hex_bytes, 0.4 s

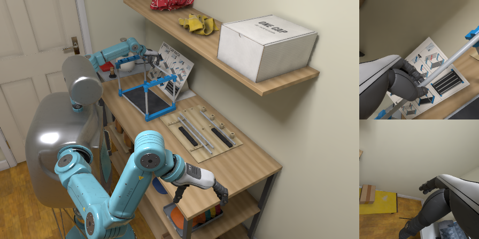R 73 609 441, 9 100 0, 100 -9 -1, 96, tips 15 -12 123, 21 106 124, 4 106 125. L -127 856 1644, 17 98 12, -78 21 -59, 7, tips 15 -35 124, 21 -57 125, 4 -57 124. Base. Camera 1122, 2 62 78, 100 -4 0

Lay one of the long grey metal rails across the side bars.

800800800800800800000800800800800800800800800800800800800800800800D8B7FD85680B7FF7A78088027B1807800800800
